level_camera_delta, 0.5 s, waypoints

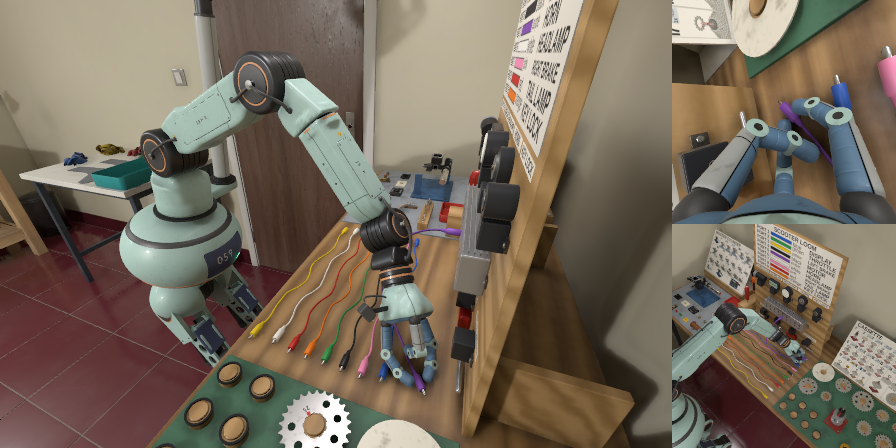R 122 465 319, 15 70 -70, -13 72 69, 27, tips 0 28 102, 16 10 147, -16 10 147. Base. Camera 1305, -2 48 88, 100 4 0

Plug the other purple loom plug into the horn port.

R499509500501501501476t500500500i484491492m516492492 B500500500
